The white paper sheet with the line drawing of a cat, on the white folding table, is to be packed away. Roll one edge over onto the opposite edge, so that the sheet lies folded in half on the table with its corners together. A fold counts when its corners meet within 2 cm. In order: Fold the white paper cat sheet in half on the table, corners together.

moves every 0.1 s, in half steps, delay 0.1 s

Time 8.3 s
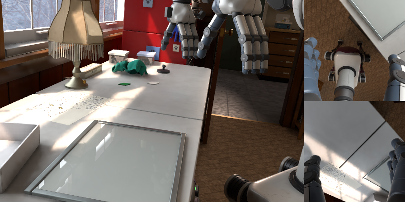C518 R521534497500600500554500416126t500425645i523574647m500574647r477574647e563416466 L539523403500600500446500584126t500576645i523426647m500426647r477426647e602450358

hold
R500506500 L500508500
R500522500500500498500e490520494 L498524500500500498500e491526490
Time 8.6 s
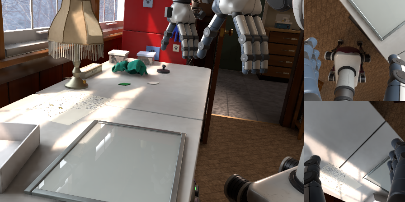C518 R521534497500600500554500416126t500425645i523574647m500574647r477574647e563416466 L538523403500600500446500584126t500576645i523426647m500426647r477426647e602450358

R498542500502500498500e483538487 L498544500502500498500e483548479
R496556498502500498500e477546487 L496560496502500498500e479560473
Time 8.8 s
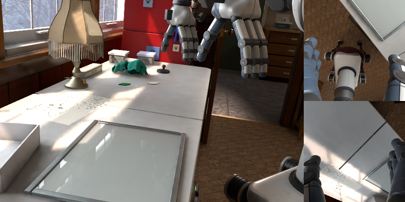C518 R522537498501600500554500416126t500425645i523574647m500574647r477574647e562417466 L539527403501600500446500584126t500576645i523426647m500426647r477426647e602452358

R498558498e470542493 L496560496502500498500e479556475
R502546502500500500500e476536495 L502546502e479546479
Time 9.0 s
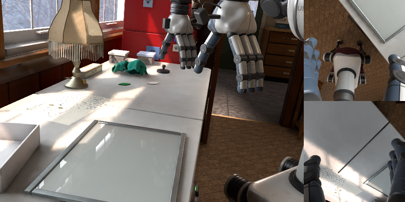C518 R521544497501600501554500416126t500425645i523574647m500574647r477574647e559422464 L538534402501600501446500584126t500576645i523426647m500426647r477426647e599458355

R500540502e480534495 L502540502e481542479
R500536500e484532493 L500538500e481540477
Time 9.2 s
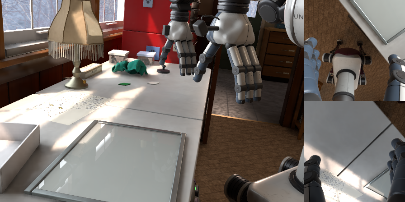C518 R521548498501600501554500416126t500425645i523574647m500574647r477574647e556426464 L538538403502600501446500584126t500576645i523426647m500426647r477426647e597463352

R500536498e486530493 L500536498e481538479
R502530500e489536479 L502526500498500502500e481534479
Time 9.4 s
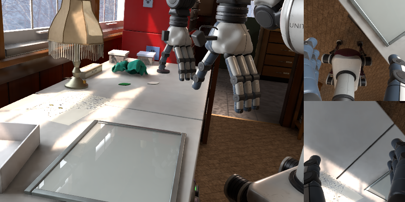C518 R521552497501600501554500416126t500425645i523574647m500574647r477574647e554430463 L538543403502600502446500584126t500576645i523426647m500426647r477426647e595468350

R502518500498500502500e499536470 L502512502e485526481
R500504500e507518480 L502500500498500502500e492508490
